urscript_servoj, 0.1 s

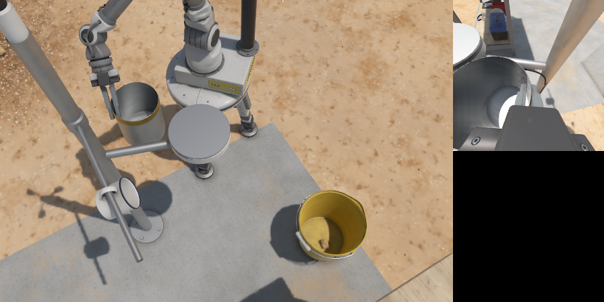R joints 9 3 -39 125 -121 -57 68, 405 -162 832, 62 34 -70, 48 -88 0, 9. Torso joints 11. Camera 958 376 1936, -42 -14 -90, -27 96 -2
servoj([0.1528, 0.0541, -0.6732, 2.1877, -2.1190, -0.9884, 1.1835])
rq_move(226)
set_torso([0.011])

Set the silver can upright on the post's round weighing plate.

servoj([0.1326, -0.0632, -0.6547, 2.1107, -2.2635, -1.0328, 1.3966])
rq_move(255)
